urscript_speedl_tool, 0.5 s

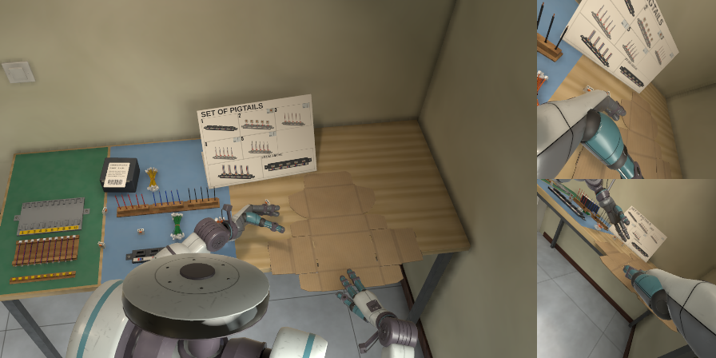R 316 1597 752, 2 97 23, -34 -21 92, 35, tips 73 127 93, 38 176 121, 7 190 126. L 49 1495 1042, 98 19 1, 10 -47 -88, 119, tips 21 14 152, 30 -130 154, 6 -130 155. Base. Camera 2403, 1 78 63, 100 -1 0

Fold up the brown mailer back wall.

speedl(in_tool([-0.015, -0.019, 0.108, 0.00, 0.00, 0.00]), a=5) # right
rq_move(182) # right
set_thumb([0.001, 0.001, -0.002]) # right
set_index([-0.001, 0.002, -0.002]) # right
set_middle([0.000, 0.000, 0.000]) # right
speedl(in_tool([-0.053, -0.034, 0.039, 0.00, 0.00, 0.00]), a=5) # left
rq_move(0) # left
set_thumb([0.000, 0.000, 0.000]) # left
set_index([0.000, 0.000, 0.000]) # left
set_middle([0.000, 0.000, 0.000]) # left
set_base([0.000, 0.000, 0.000])
